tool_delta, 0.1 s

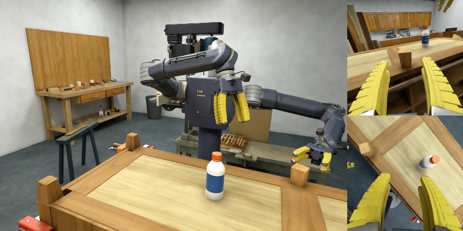R 213 227 740, 14 91 -38, -94 0 -33, 70. L 517 388 754, -73 0 -69, -69 0 73, 78. Camera 1502, 0 27 96, 100 -2 0

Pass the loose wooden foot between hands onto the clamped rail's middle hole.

done
